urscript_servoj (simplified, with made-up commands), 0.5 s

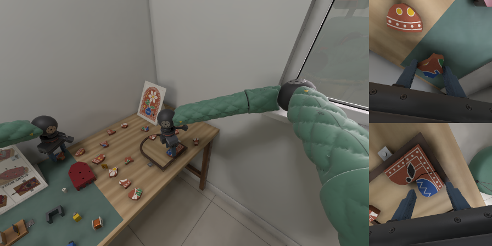R joints 88 31 -107 106 -99 75 147, 712 -35 810, 1 -3 -100, -94 -35 0, 61. L joints 89 64 -109 95 -105 72 -75, 785 544 797, 7 20 -98, -94 35 0, 52. Torso joints 650. Base. Camera 150 -10 1422, 78 -14 -61, -17 -99 0
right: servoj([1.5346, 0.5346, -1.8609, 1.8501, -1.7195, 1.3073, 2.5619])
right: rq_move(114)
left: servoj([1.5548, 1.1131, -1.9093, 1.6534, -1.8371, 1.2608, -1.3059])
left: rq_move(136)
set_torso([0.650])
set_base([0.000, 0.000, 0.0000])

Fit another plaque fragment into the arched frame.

right: servoj([1.5504, 0.5293, -1.8233, 1.6525, -1.6193, 1.3024, 1.9869])
right: rq_move(70)
left: servoj([1.6015, 1.0625, -1.8802, 1.7372, -1.7777, 1.4208, -0.8558])
left: rq_move(158)
set_torso([0.649])
set_base([0.000, 0.000, 0.0004])
